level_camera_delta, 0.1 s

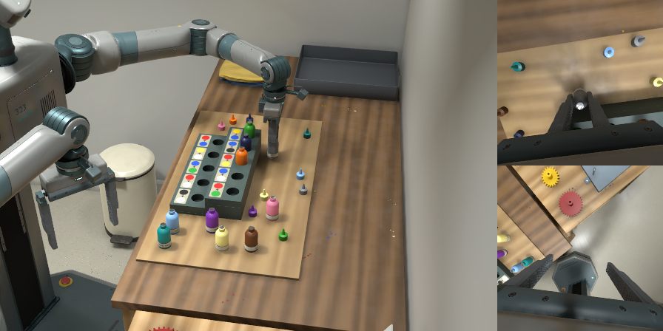R -351 963 1127, 0 100 0, -83 0 -56, 128. L 80 1153 1748, 0 100 0, -16 0 -99, 33. Base. Camera 1211, 0 57 82, 100 0 0

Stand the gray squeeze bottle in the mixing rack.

R500500500500500500500 L492447491500500500498 B500500500
